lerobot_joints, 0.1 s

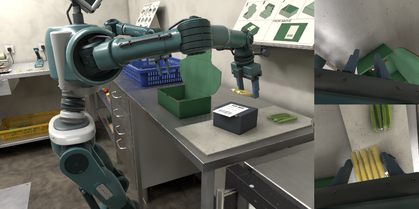R joints 106 45 -111 78 -84 68 -148, 599 -296 126, 27 4 -96, 0 -100 -4, 71. L joints 111 50 -109 113 -82 70 -75, 449 170 137, 16 -17 -97, 67 -70 23, 35. Torso joints 428. Base. Camera -61 -1003 402, 34 88 -33, 92 -38 -4
{"right_j1.pos": 105.5, "right_j2.pos": 45.4, "right_j3.pos": -110.8, "right_j4.pos": 78.1, "right_j5.pos": -83.5, "right_j6.pos": 68.3, "right_j7.pos": -148.3, "right_grip.pos": 64, "left_j1.pos": 110.9, "left_j2.pos": 50.1, "left_j3.pos": -108.6, "left_j4.pos": 113.4, "left_j5.pos": -82.0, "left_j6.pos": 69.7, "left_j7.pos": -74.9, "left_grip.pos": 32, "t1.pos": 428.3, "forward.pos": 0.0, "left.pos": 0.0, "turn_left.pos": 0.0}

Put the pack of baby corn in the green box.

{"right_j1.pos": 110.0, "right_j2.pos": 49.7, "right_j3.pos": -111.5, "right_j4.pos": 89.1, "right_j5.pos": -80.6, "right_j6.pos": 76.2, "right_j7.pos": -143.1, "right_grip.pos": 62, "left_j1.pos": 110.9, "left_j2.pos": 50.0, "left_j3.pos": -108.6, "left_j4.pos": 113.3, "left_j5.pos": -82.0, "left_j6.pos": 69.8, "left_j7.pos": -75.0, "left_grip.pos": 32, "t1.pos": 428.3, "forward.pos": -0.2, "left.pos": 0.1, "turn_left.pos": 0.0}
